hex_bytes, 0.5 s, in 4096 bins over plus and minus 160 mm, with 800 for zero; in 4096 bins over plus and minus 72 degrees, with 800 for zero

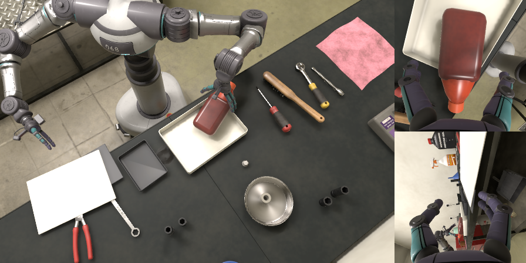R -490 917 299, 70 11 -71, -8 99 7, 50, tips 0 -31 96, 8 30 97, -8 31 97. L 68 865 428, -12 97 -20, -85 0 53, 83, tips 0 60 90, 8 -59 91, -8 -59 91. Camera 965, 0 94 35, 100 0 0

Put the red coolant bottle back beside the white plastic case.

8008008008008008006608008008008008008008008008008B675E64285498A750000800800800800800800800800800
